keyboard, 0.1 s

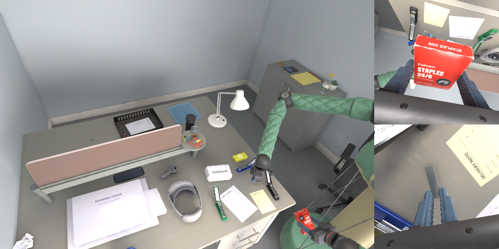R 546 1304 898, 0 100 0, -16 0 -99, 13. L 665 1078 512, -33 53 78, -92 0 -39, 70. Base. Camera 1345, 5 68 74, 100 -7 0

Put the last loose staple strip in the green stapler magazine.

R> a13 r5 s14 q8 x3 L> x5
